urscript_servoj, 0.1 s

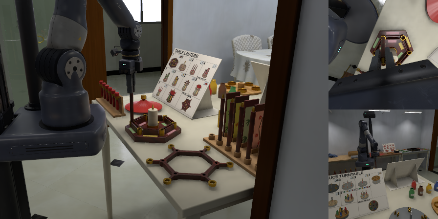R joints -46 21 116 0 44 74, 273 222 178, -1 0 -100, 47 88 -1, 13. Torso joints 541. Base. Camera 216 -892 483, 16 93 -33, 99 -16 1
servoj([-0.8021, 0.3604, 2.0276, 0.0015, 0.7600, 1.2942])
rq_move(225)
set_torso([0.541])
set_base([0.000, 0.000, 0.0000])

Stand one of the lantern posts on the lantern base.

servoj([-0.8040, 0.3632, 2.0252, 0.0007, 0.7602, 1.2967])
rq_move(186)
set_base([0.000, 0.000, 0.0001])
